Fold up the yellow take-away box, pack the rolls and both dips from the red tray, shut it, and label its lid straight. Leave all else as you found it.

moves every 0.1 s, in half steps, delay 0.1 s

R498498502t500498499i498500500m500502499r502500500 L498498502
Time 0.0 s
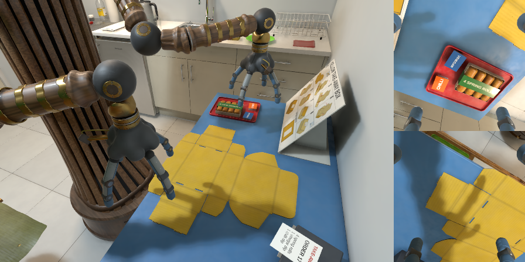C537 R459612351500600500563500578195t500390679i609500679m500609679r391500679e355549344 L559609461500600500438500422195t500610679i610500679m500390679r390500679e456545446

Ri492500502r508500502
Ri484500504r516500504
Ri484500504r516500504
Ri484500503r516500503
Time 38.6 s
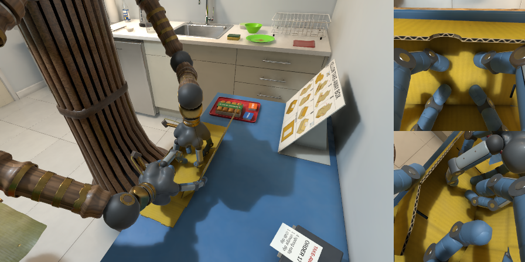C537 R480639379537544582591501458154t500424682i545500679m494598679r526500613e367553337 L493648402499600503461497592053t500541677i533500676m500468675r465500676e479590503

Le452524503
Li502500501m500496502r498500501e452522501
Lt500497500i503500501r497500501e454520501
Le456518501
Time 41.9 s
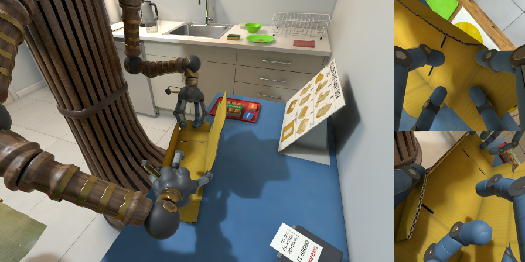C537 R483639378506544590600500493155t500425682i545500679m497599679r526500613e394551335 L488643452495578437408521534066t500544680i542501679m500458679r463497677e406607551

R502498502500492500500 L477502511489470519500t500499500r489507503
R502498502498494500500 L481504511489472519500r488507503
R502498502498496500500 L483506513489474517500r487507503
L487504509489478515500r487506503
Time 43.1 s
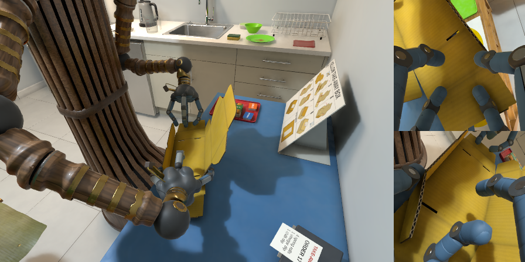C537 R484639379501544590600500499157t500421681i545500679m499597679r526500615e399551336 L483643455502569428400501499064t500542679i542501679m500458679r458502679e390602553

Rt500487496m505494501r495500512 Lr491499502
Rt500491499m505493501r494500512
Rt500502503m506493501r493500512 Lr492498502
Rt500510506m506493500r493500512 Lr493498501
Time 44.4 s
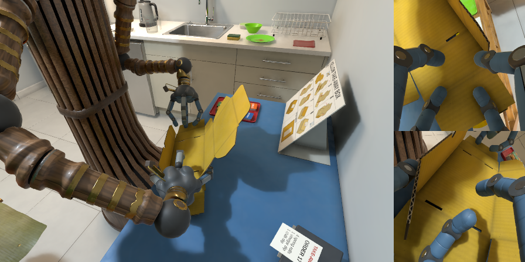C537 R484639378500545589600501499156t500417682i545500679m507592679r514500643e399550336 L483643455502569428400501499064t500542679i542501679m500458679r456501680e390602553

Lr499497500
hold
Lr499498500
Lr500498500
Lr500499500
Lt500515500m500491500
Lt500523503m500485503
Lt500524503m500485503
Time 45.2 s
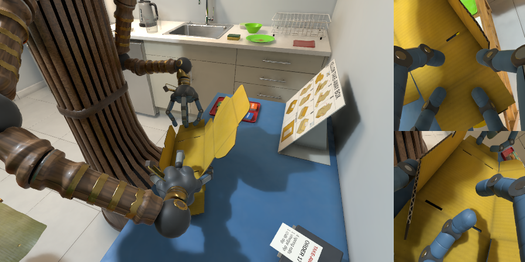C537 R484639378500545589600501499156t500417682i545500679m507592679r514500643e399550335 L483643455502569428400501499078t500551680i542501679m500454679r457499679e390602553

Lt500524501m500485502
Lt500524499m500484501
Lt500524497m500484501
Lt500524496m500484500
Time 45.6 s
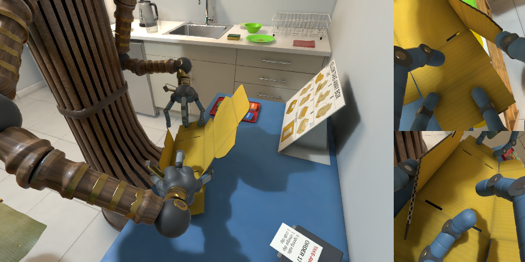C537 R484639378500545589600501499156t500417682i545500679m507592679r514500643e399550335 L483643455502569428400501499136t500587681i542501679m500431682r457498679e390602553

Lt500515498m500484499
Lt500506500m500484499
Lt500503501m500485498
Lt500503501m500484497
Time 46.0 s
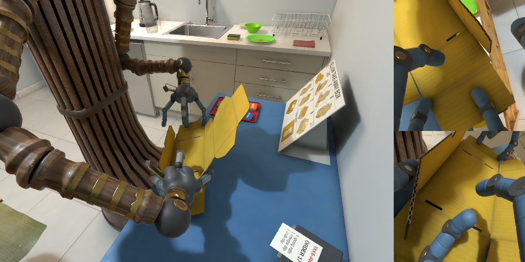C537 R484639378500545589600501499156t500417682i545500679m507592679r514500643e399550335 L483643455502569428400501499167t500601679i542501679m500414682r457498679e389602553

Lt500505500m500487498
Lt500506499m500493499
Lt500506499m500496500
R500510504504500502500e518508507 Lm500497500
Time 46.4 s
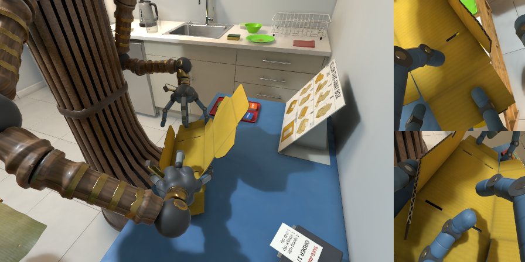C537 R484639378500545589600501499156t500417682i545500679m507592679r514500643e399550335 L483643455502569428400501499189t500608679i542501679m500400680r457498679e389602553

R500520504504500506500e527510510 Lm500497500
R498524504504498506500t500497494r491499511 Lm500497500
R498524506504500506500r491498511 Lm500497500
R496520506506500504500t500497494r491496511 Lm500496500
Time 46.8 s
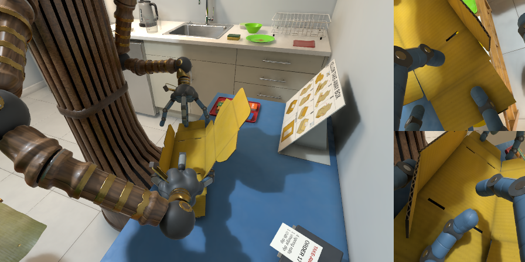C537 R484642378497546589600507500160t500415679i545500679m506594679r516501644e403550336 L483643455502569428400501498195t500610678i542501679m500396679r460499678e389602553

Rt500496496r490495511 Lm500496499
Rt500497500r490495511 Lm500497499
Rt500503504r490495511
Lm500499500
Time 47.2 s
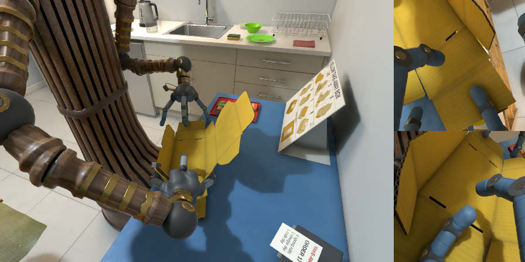C537 R485643378496547588600509500166t500409675i545500679m506594679r516499648e405550337 L483642455502570429400501498195t500610678i542501679m500391679r462500678e390602553

hold
Rt500508502r489503511
Rt500510502r489506511
Rt500511502r489507510 L505500486496502500500
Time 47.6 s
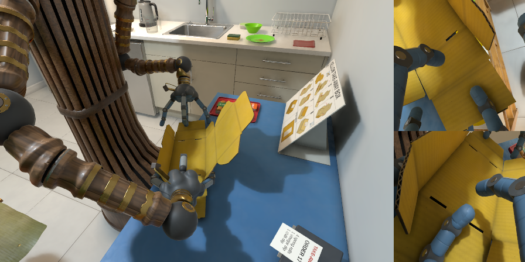C537 R484643378496547588600509500163t500413679i545500679m507596679r514499653e405550337 L483642455502570429400501498195t500610678i542501679m500390679r461499678e390602553

Rr489507510 L516494467498504500500
Rt500504501r489504510 L525488456500506502500
Rt500499500r488500510 L527484452500508502500
L517484459m508504502
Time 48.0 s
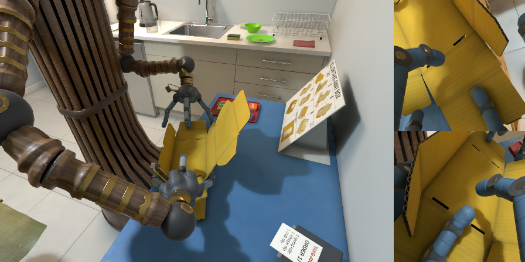C537 R484644377497547588599510498161t500417680i545500679m506598678r511502660e404550336 L488640447500571430400500500195t500610678i542501679m492384676r458498679e400606550

Lm510512505
L495496490
Lm510515507
Lt500502499
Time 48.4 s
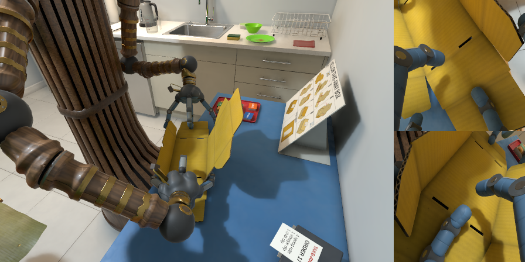C537 R484644377497547588600510498162t500415680i545500679m506597678r508501662e404550336 L490639445501571430400500499195t500610678i542501679m492382675r458499679e402607549

L494502494t500505498m510514506
hold
hold
hold
L499494518
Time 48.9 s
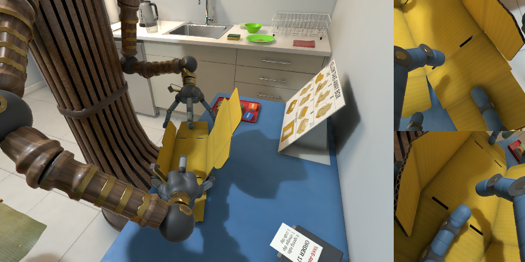C537 R484644377497547588599510498162t500415680i545500679m506597678r508500662e404550336 L490639445501571429400500499195t500615676i542501679m492383676r458499679e402606549

L507486541498512500500
L521482547498514500500t500495502r497500501
L531484544500514500500m504499500r496500501
L524490528m502502501r499500500
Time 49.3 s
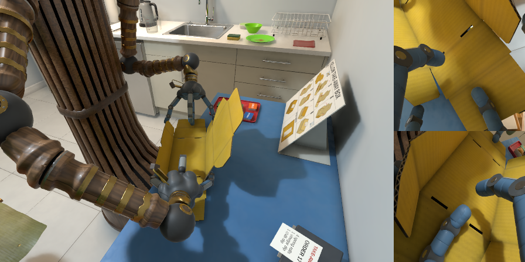C537 R484644378496546589600510499162t500414680i545500679m507596679r508500662e404551337 L491636452498570429400500503195t500614677i542501679m501395681r457498679e402607549

Lr501500500
hold
hold
Lm500501500
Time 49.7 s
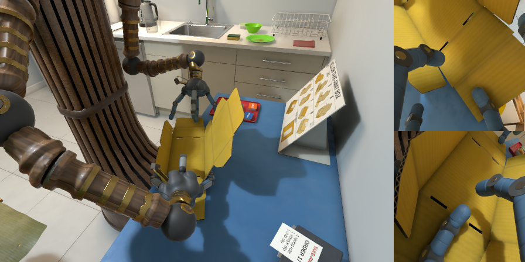C537 R484644378496546589599510500162t500414680i545500679m507596679r508500662e405551337 L495635455495571429400500507194t500611678i542501679m503397682r456498679e406607549

Lt500490501i494499501m497495497r507502501
Lt500472507m497515504
Lt500472506i493500501m498516504r508501500
Lt500471503i492500499m499516503r509500498
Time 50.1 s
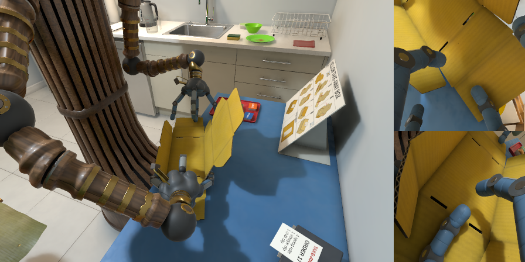C537 R484644378495546589599510500162t500414680i545500679m507596679r508500662e405551337 L495635455495571429400500507180t500598681i538500680m501398681r461500680e406608549

Lt500471500m500516502
Lt500472498m500516502r505500499
Lt500474497m500516501
Lt500477496i499500500m500516500
